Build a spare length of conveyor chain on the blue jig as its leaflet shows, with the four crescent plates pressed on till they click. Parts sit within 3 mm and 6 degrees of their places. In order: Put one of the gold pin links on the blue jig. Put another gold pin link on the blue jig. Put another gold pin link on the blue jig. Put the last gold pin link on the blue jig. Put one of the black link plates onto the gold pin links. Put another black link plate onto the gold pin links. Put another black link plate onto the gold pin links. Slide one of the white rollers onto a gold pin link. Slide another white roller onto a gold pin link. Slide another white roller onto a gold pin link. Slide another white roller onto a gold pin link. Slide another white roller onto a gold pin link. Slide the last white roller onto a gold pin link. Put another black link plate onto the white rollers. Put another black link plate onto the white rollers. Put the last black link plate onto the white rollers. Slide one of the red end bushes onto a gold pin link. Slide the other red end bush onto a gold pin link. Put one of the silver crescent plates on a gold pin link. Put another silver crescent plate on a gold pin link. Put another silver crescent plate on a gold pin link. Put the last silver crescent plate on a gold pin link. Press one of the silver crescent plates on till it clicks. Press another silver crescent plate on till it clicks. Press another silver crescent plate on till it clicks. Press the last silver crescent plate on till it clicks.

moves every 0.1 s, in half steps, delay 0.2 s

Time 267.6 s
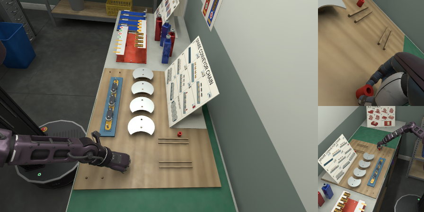C552 R482669304500600500600500502006t513526604i513554605m505537556r492533551l483533546e406586289

R498476504
R497468501
R497458501
R497452503m500501500r500501499l500501499
R493446510
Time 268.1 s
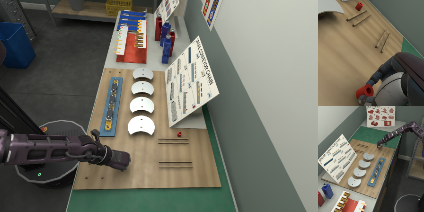C552 R482663304500600500600500503006t513526604i513554605m505536554r492534549l482533545e404584287

R488446523
R478456543
R466466564
R455478581
R450486592
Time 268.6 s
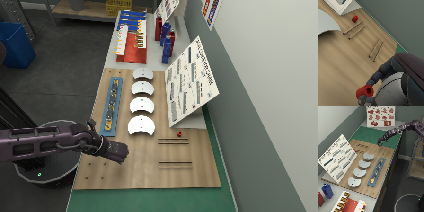C552 R479652310500600500600500503006t513526604i513554605m505537554r492535548l482534544e399581284

R449496596e512496507
R450500594e523496516
R452506588
R455512581
R465518563
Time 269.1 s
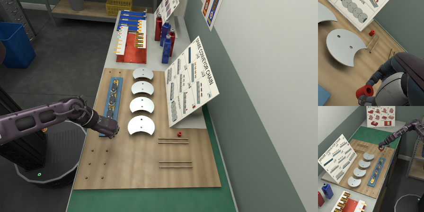C552 R467649333501600500600499503006t513526604i513554605m505537554r492535548l482534544e402580286

R475524548
R484524528
R492522514
R495512507
hold
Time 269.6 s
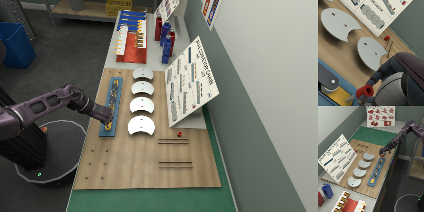C552 R460655346500600500600500503006t513526604i513554605m505537554r492535548l482534544e407583290

hold
hold
R500502500
R500506500
R498510499499500497500
R497512501
